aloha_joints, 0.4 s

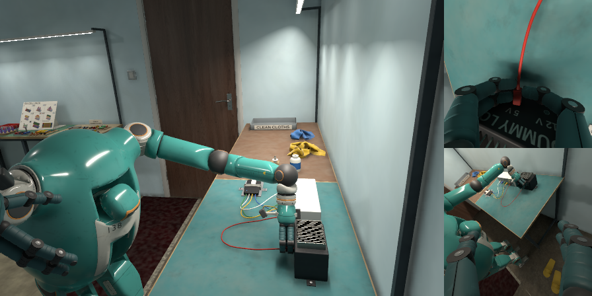R joints 11 81 51 113 132 -92 87, 332 -333 367, 29 73 -61, 73 -59 -35, 126, tips 0 -75 146, 12 74 147, -12 74 147. L joints 75 36 -39 59 -105 85 129, 628 139 34, 7 -34 -94, -17 92 -34, 9, tips 0 14 128, 12 -10 130, -12 -14 130. Torso joints 454. Base. Camera 765 -618 631, -38 87 -31, 93 37 -7
[1.316, 0.631, -0.679, 1.037, -1.838, 1.478, 2.257, 0.07, 0.000, 0.014, 0.128, 0.012, -0.010, 0.130, -0.012, -0.014, 0.130, 0.184, 1.409, 0.893, 1.964, 2.311, -1.613, 1.527, 1.00, 0.000, -0.075, 0.146, 0.012, 0.074, 0.147, -0.012, 0.074, 0.147, 0.454, 0.000, 0.000, 0.000]

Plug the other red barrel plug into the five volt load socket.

[1.315, 0.631, -0.679, 1.039, -1.839, 1.478, 2.259, 0.16, 0.000, 0.019, 0.130, 0.012, -0.019, 0.130, -0.012, -0.018, 0.131, 0.185, 1.410, 0.893, 1.964, 2.311, -1.613, 1.527, 1.00, 0.000, -0.075, 0.146, 0.012, 0.074, 0.147, -0.012, 0.074, 0.147, 0.454, 0.000, 0.000, 0.000]
